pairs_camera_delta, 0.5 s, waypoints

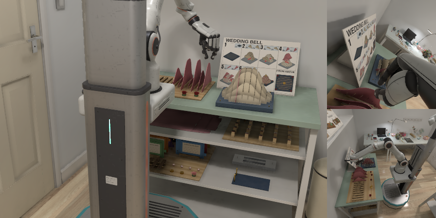R 252 -292 2005, 3 94 33, 90 12 -42, 1, tips 21 50 177, 23 83 179, 9 62 105, -14 57 93, -31 56 84. Base. Camera 1372, 2 -94 -35

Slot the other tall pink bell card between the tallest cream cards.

position x=-5 y=+30 z=+10 rotation rx=+0.4 ry=+0.5 rz=-1.1 grip=-1 thumb thumb_x=+0 thumb_y=+0 thumb_z=+0 index index_x=+0 index_y=+0 index_z=+0 middle middle_x=+0 middle_y=-1 middle_z=+0 ring ring_x=+0 ring_y=+0 ring_z=-1 little little_x=+0 little_y=+0 little_z=+0 | base forward=+0 left=+0 turn_left=+0.0
